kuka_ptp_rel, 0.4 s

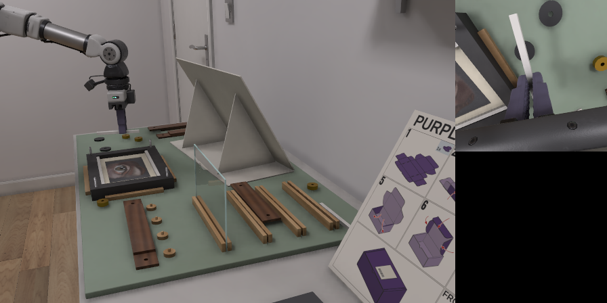R joints -62 101 106 113 85 71 -12, 691 70 89, 1 0 -100, 59 81 0, 7. Torso joints 685. Base. Camera 77 -1152 456, 60 73 -32, 76 -65 -4

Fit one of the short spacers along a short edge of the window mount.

PTP_REL {A1 6.32, A2 0.73, A3 -1.45, A4 7.60, A5 1.46, A6 0.49, A7 -9.14}
GRIP(0.0)
